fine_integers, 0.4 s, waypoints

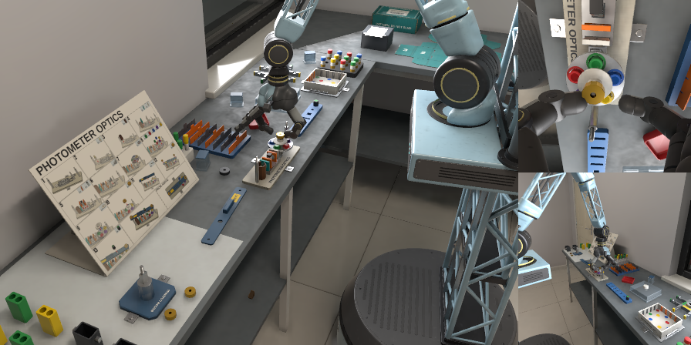R 557 -39 69, -1 0 -100, 98 -18 -1, 35, tips 0 -32 158, 30 123 159, 0 26 160, -30 125 157. Base. Camera 255 1297 888, 22 -79 -58, -97 -25 -1
55693,-3924,6854,-24103,-20137,131,3489,0,-3197,15822,3034,12259,15892,0,2621,15986,-3034,12485,15665,0,0,0

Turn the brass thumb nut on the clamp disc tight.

56748,-1040,6850,-24161,-20148,72,3226,0,-2736,15767,3034,12536,15621,0,2669,15993,-3034,12424,15641,-21,0,-3
